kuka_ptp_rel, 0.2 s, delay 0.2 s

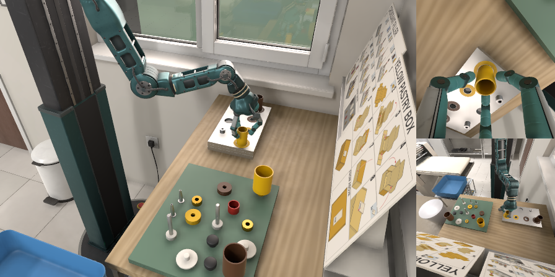R joints -28 14 90 -8 -65 -168, 481 196 100, 0 0 -100, -96 -28 0, 46, tips 0 -31 152, 27 16 153, -27 15 152. Torso joints 840. Base. Camera 793 -720 810, -35 71 -61, 90 44 -1

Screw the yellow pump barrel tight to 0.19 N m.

GRIP(42.4)
SET_thumb({thumb_x 0.0, thumb_y 2.5, thumb_z 0.1})
SET_index({index_x -3.0, index_y -2.3, index_z 0.0})
SET_middle({middle_x 1.9, middle_y -1.4, middle_z 0.1})
